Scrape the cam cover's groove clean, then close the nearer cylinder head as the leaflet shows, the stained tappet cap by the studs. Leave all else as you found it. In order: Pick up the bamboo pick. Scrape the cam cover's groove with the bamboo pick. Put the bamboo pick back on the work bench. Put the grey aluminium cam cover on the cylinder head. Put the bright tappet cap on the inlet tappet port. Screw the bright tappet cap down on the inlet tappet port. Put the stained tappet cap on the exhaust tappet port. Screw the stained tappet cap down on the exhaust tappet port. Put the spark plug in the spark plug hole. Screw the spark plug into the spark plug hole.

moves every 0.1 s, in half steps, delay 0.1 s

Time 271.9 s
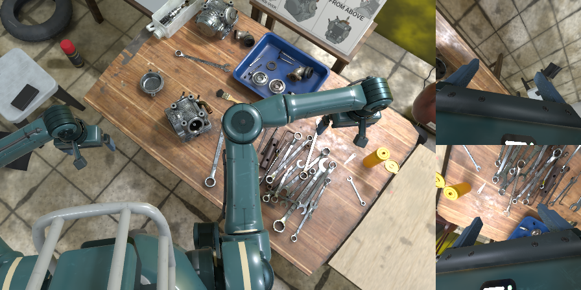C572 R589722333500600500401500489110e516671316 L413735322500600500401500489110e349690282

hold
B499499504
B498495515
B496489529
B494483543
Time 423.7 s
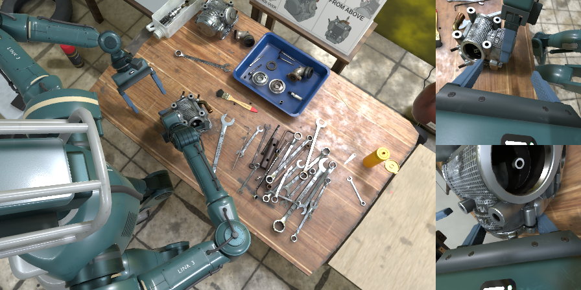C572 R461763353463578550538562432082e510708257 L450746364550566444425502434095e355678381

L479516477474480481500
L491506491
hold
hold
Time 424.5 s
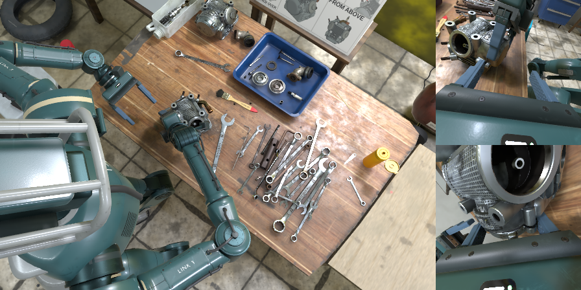C572 R461763353463578550538562432082e510708257 L446751358568546443437498423085e347686370

L509510484500502500460
L509508484500500500460
L511510485500498500460
L511510485500500500460
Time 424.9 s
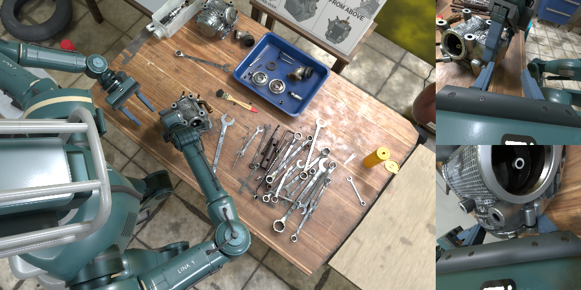C572 R461763353463578550538562432082e510708257 L448753354568546443436498423049e348687373

L513510485500500500460
L516512484
L517512482
L517512482
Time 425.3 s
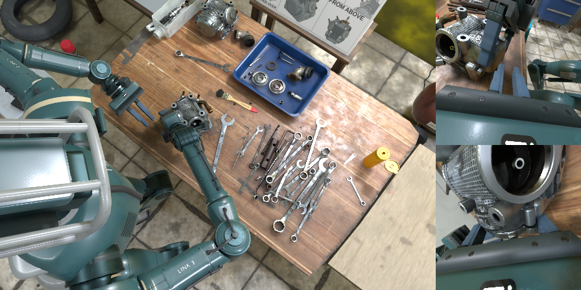C572 R461763353463578550538562432082e510708257 L451755351568546443437498423013e350689376

L518512485
L518512485
L519512483
L516510484
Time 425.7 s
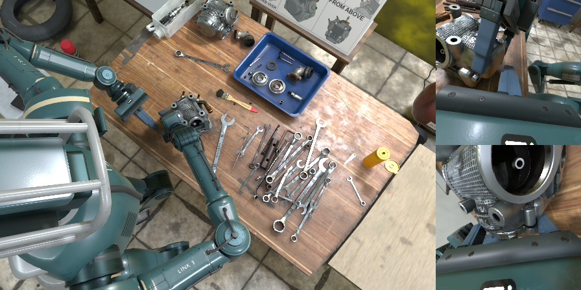C572 R461763353463578550538562432082e510708257 L455758347568546443436498423000e354691380

L510506490
hold
hold
hold
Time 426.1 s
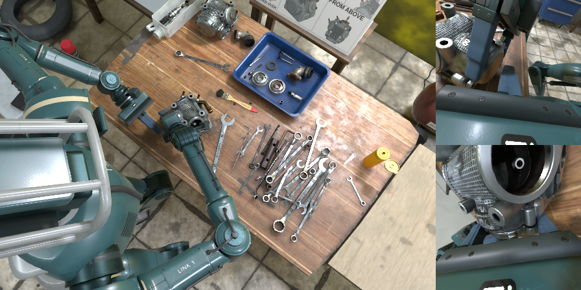C572 R461763353463578550538562432082e510708257 L457759345568546443437498423000e357692383

L502504505
L504512514
L505512516
hold
L503502504
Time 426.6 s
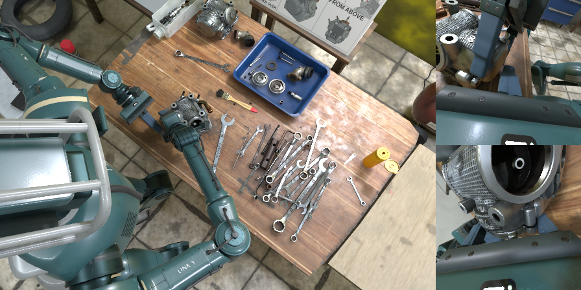C572 R461763353463578550538562432082e510708257 L458761347568546443437498423000e358694384

hold
L503502502
hold
L502500501
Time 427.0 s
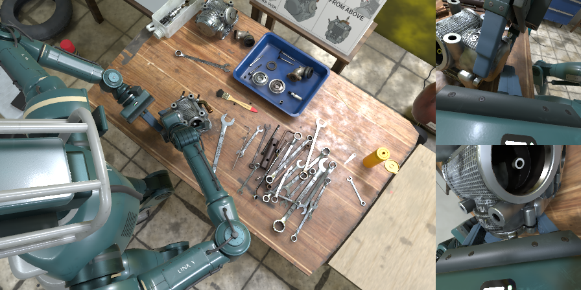C572 R461763353463578550538562432082e510708257 L458761348568546443437498423000e358694384

L502500501
L503500502
hold
L503500502
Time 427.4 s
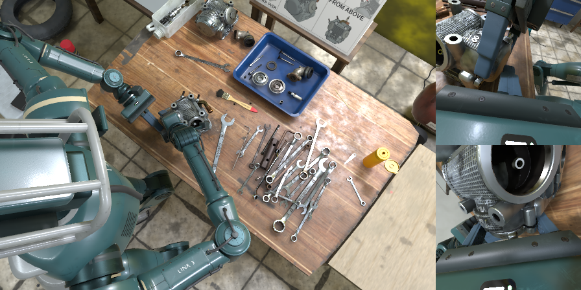C572 R461763353463578550538562432082e510708257 L459761348568546443437498423000e359694385

L502500501
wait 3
L502500501
hold
L503500504
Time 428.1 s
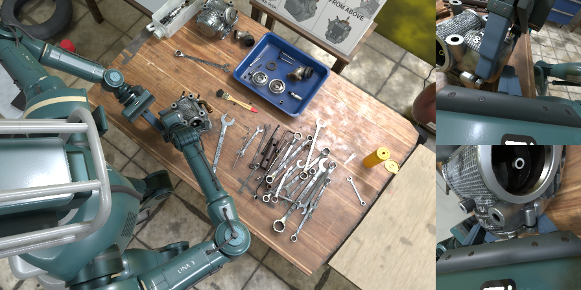C572 R461763353463578550538562432082e510708257 L459761348568546443437498423000e359694385

hold
hold
L503500502
hold
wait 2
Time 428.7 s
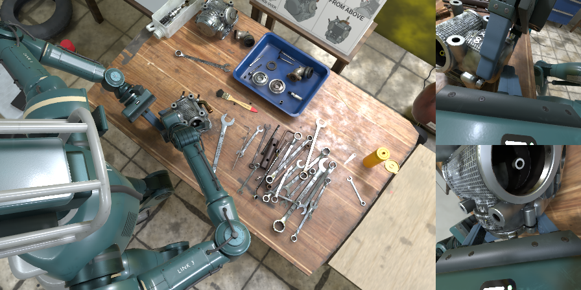C572 R461763353463578550538562432082e510708257 L459761348568546443436498423000e359694385

hold
hold
R502502501498502499515
hold
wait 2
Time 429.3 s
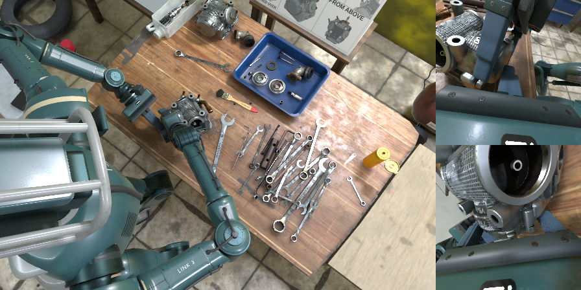C572 R462764353464579550538561431097e510708257 L459761348568546443436498423000e359694385

L502500501
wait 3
L503500502
hold
L502500501
hold
hold
R512474484
R523448467e529466464
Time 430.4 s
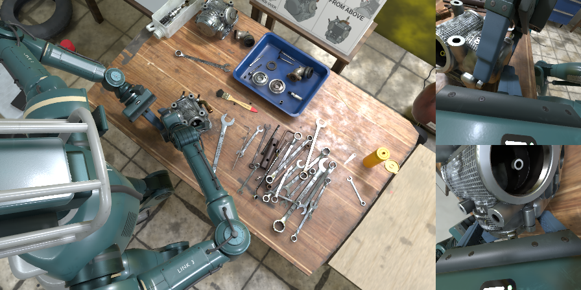C572 R461763353464579550538561431097e510708257 L459761348568546443436498423000e359694386

R532438463499504502500e532458459
R534444468496512507500
R539456480483538522500
R541470493469566540500
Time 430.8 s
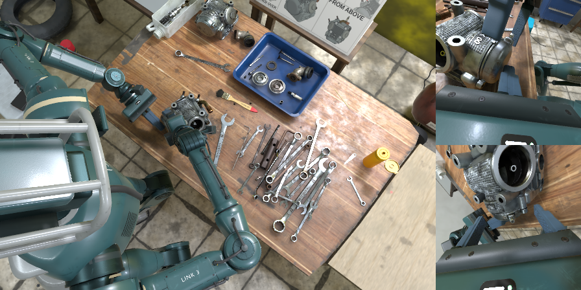C572 R467752346464578551534561429097e516701249 L459761348568546443436498423000e359694385

R544476499463580546500e506482494
R546478503465582547500e506480494
R548478504465582547500e504482497
R550478505465584547500e503484499
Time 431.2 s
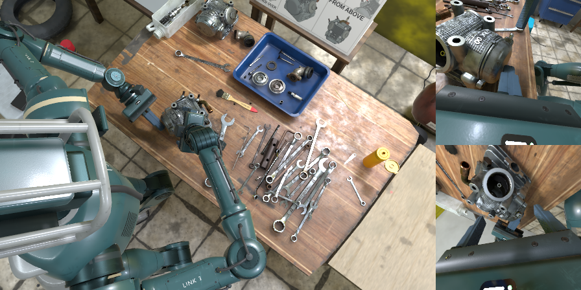C572 R477746345467580550473542414097e518697246 L459761348568546443436498423000e359694385

R547478506467584546500e503482499
R544480504469578542500e503480499
R529486502480550528500
hold
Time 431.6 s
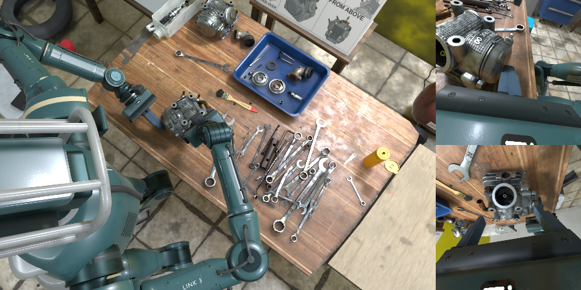C572 R487741346469582549419504442097e519693246 L459761348568546443436498423000e359694385

hold
hold
R487528518503500499500
R478554536
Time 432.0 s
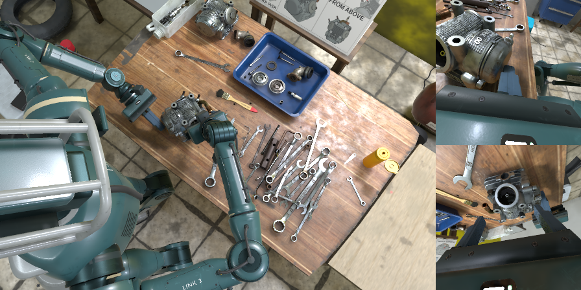C572 R488741346469582548414498449097e519693246 L459761348568546443436498423000e359694385

R478556536
R484542525
R492524514
hold
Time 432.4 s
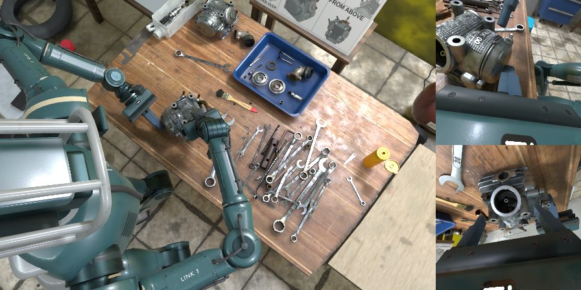C572 R484751353470582549414499449097e515699253 L459761348568546443436498423000e359694385

hold
hold
R500500500500500500473
hold
hold
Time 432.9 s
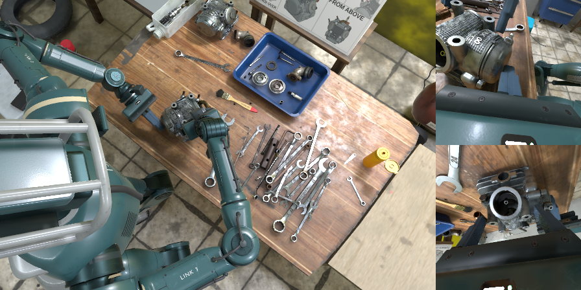C572 R483752353470582549414499449096e515700253 L459761348568546443436498423000e359694385

hold
hold
hold
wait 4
L507500504
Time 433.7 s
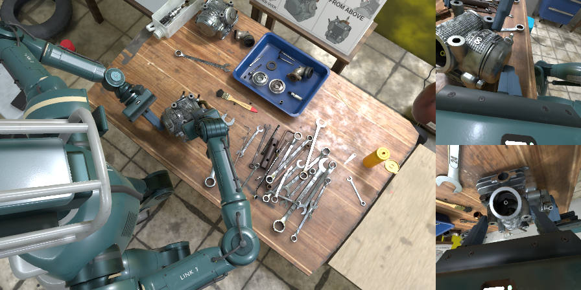C572 R483752353470582549414499449082e515700253 L459761348568546443436498423000e359694385

L510502506
L513502510
R498500499 L513502510
L515502511
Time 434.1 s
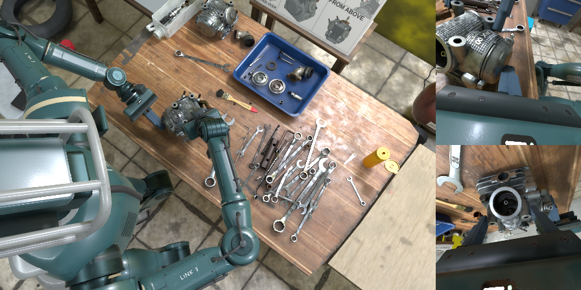C572 R484752354470582549414499449082e515700253 L460761349567546442436498423000e360694386

L515502511
L516502512
L516502512
L516502512
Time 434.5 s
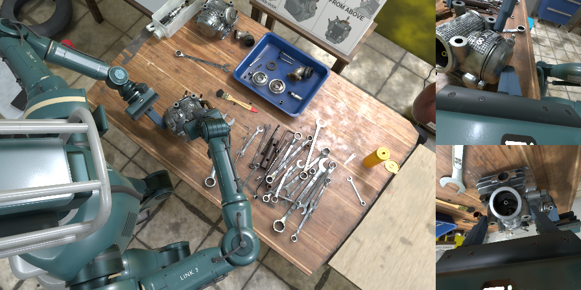C572 R485752354471582550413499450082e515700253 L462761350567545441435497424000e362695388

hold
L515502511503496499500
hold
hold
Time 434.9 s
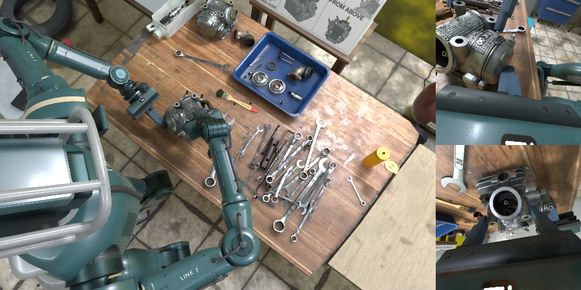C572 R485752354471582550413499451082e515700253 L462761350566546441435497424000e363695388

hold
L515502513
L517502514
hold
R481500496 L516502512
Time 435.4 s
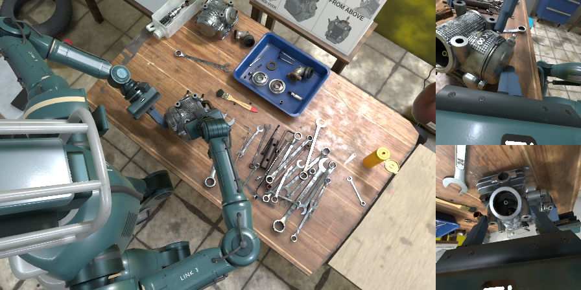C572 R486752354472582550412499452082e515699253 L463761350566546441434497425000e363695389

L515502511
hold
L511502509503494499540
L490502497503494499540
L469496485503494499540
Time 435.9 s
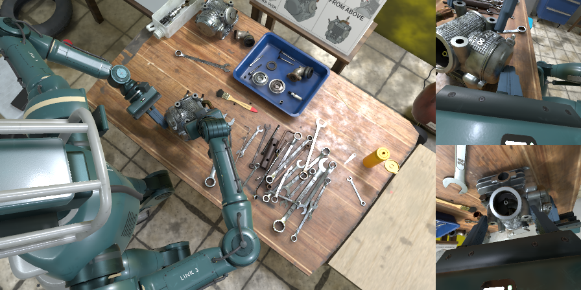C572 R486752354472582550412499452082e515699253 L462761350566546441434497425004e363695389

L454476492503496499540
L451446505501498498535
R489500496 L453424517500498500500
R489500499 L462412527
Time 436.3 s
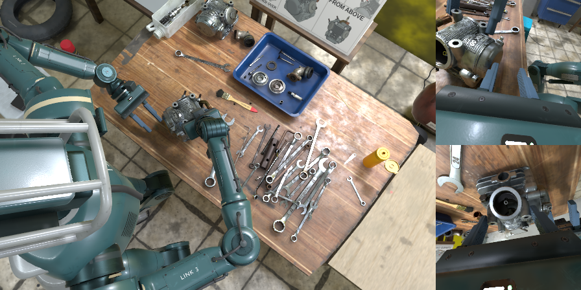C572 R484752354470582549414499450082e515700253 L453753349568546443436498423043e354689380

R487500499 L487414539503500506500
R487500499 L517428547509500512500e507464504
R488500500 L555462549515502518500
L583492549520502521500
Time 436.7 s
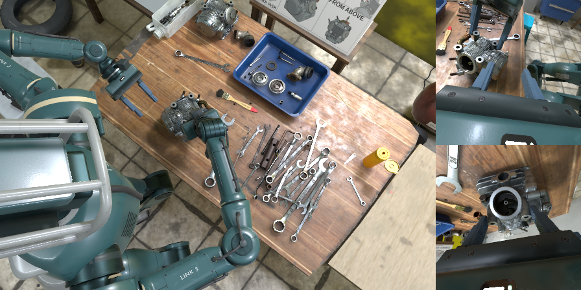C572 R483752353470582549414499450082e515699253 L453737358565553445436498423055e348679372

L597506548520500522500
L600506547520500522500
L601506545520500521500
L601506545520498521500
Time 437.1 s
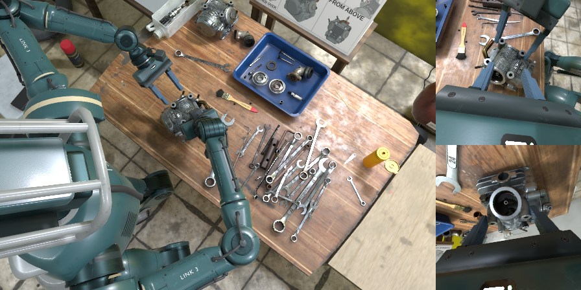C572 R483752353470582549414499450082e515699253 L473738367553571454435499424055e369676393

L597506548522498522500
L596506549521500523500
L596506549521500523500
L594504548521500523500e630548518
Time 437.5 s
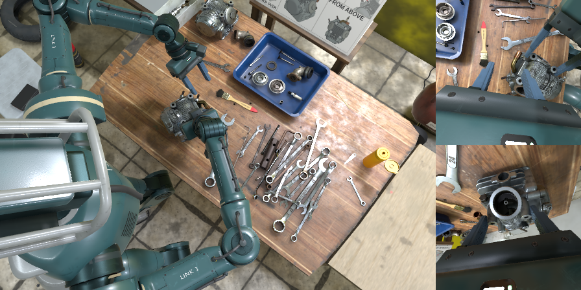C572 R483752353470582549414499449082e515699253 L494739377540584465435499424055e394686405

L594504548521500523500
L596504549524500523500
L596510549523500524500
L594514548523500524500
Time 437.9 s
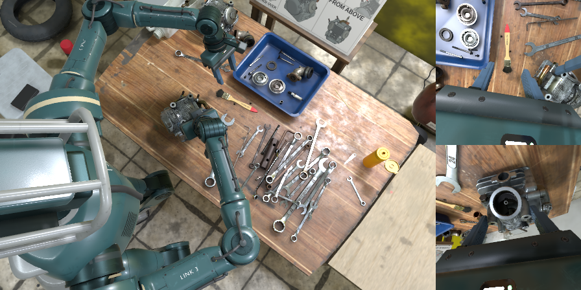C572 R482752353470582549414499449082e515699253 L515740387525594479435500424055e422695406

L592520549521502523500
L586524546520502521500
L571524537518502517500
L554522530515502515500
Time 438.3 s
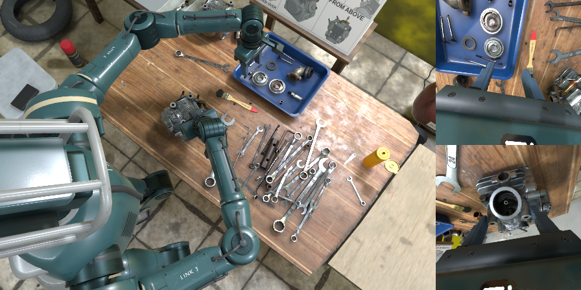C572 R482752353470582549414499449082e515699253 L534744396509599492435499424055e451696396

L546520528514500512500
L539516524512500511500
L521508516
L505502507
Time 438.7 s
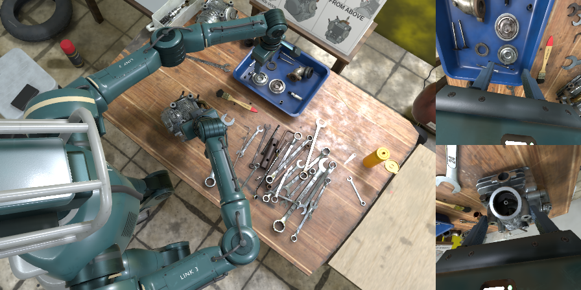C572 R482752353470582549414499449082e515699253 L544748400500600499435499424055e470694381

hold
hold
R500500500500500500500
hold
hold
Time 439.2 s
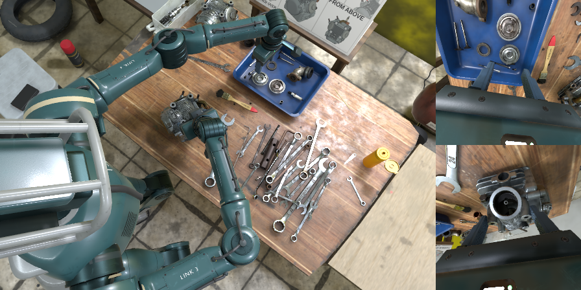C572 R482752353470582549414499449082e515699253 L544748401500600500435500424055e471694380

hold
R500500500500500500515 L501538498500502500500
R501496498 L499576497
R509472484502498501500 L497584496
R516446468 L498564499
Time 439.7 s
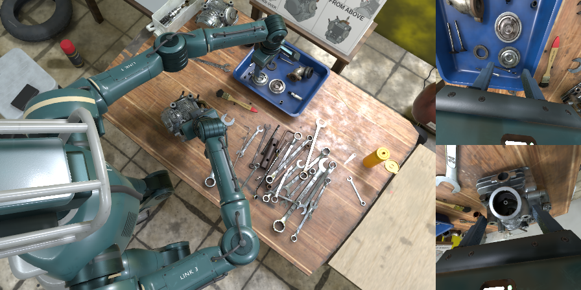C572 R482752353470582549414499449096e515699253 L544756401500600500434500425055e472697378

R523434460500500500500 L501548498
R522438464 L500540500
R513462477 L500522500
hold
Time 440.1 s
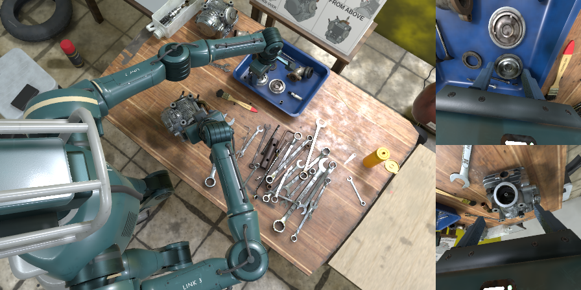C572 R487739346470582549414499449097e519693245 L543768401500600500434500425055e474702375

R500500500 L500500500
hold
R500500500
hold
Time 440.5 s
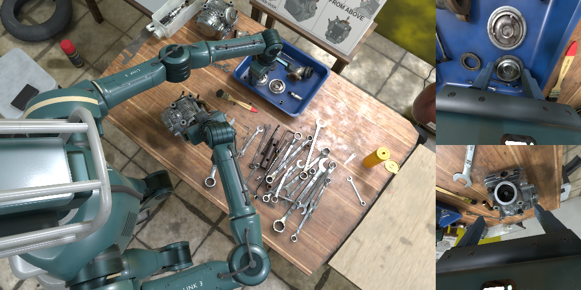C572 R487738345470582549414499449097e519693244 L544769400500600500434500425055e474703374

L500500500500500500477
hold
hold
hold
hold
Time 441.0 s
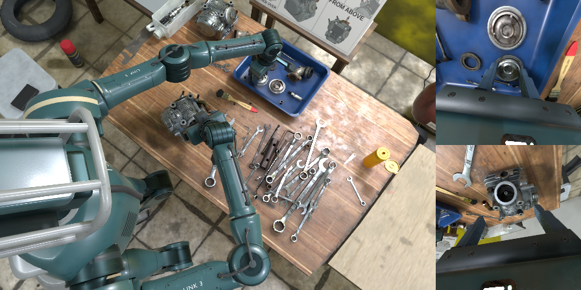C572 R487738345470582549414499449097e519693244 L544769401500600500434500425043e474703374

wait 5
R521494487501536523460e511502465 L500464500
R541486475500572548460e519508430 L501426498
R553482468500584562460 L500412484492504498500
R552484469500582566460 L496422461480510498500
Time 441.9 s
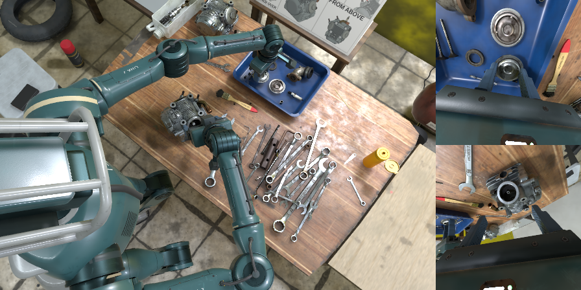C572 R492736342470577557405484473084e521693237 L544761400500600500434500425043e472700378

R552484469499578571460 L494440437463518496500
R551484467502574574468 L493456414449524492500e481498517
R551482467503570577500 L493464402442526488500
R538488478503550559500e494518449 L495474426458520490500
